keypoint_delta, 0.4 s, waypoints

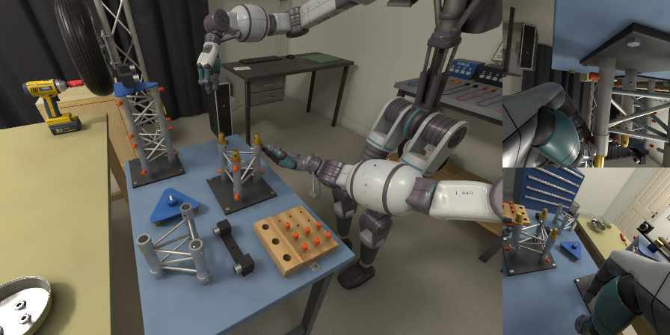R -167 309 974, 0 100 0, -41 0 -91, 11, tips 21 36 154, 23 80 154, 9 54 93. L 47 424 694, -80 -60 2, 35 -50 -79, 0, tips 22 -44 153, 24 -73 155, 9 -56 79. Base. Camera 1283, 0 60 80, 100 1 0

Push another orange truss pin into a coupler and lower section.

R500500500498500496501500504t500500500i500500500m500500500 L499500500502498496499503503t500501500i500499500m500500500
